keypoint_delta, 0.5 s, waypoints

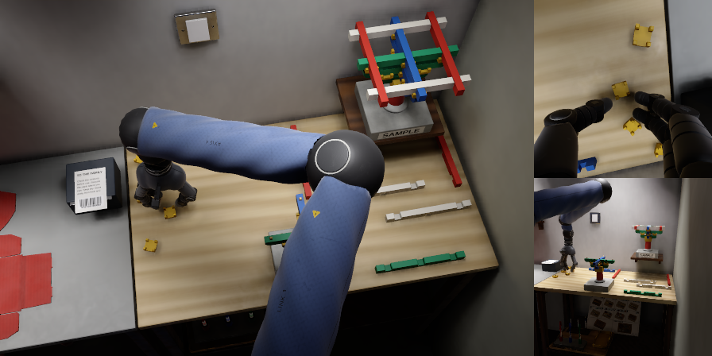R -262 1298 629, -5 100 1, -99 -5 11, 34, tips 0 -29 176, 15 27 178, -15 28 178. Base. Camera 1343, -1 88 47, 100 1 0

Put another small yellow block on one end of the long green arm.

R500519500495500501504500500t500500500i500500500m500500500 B500500500
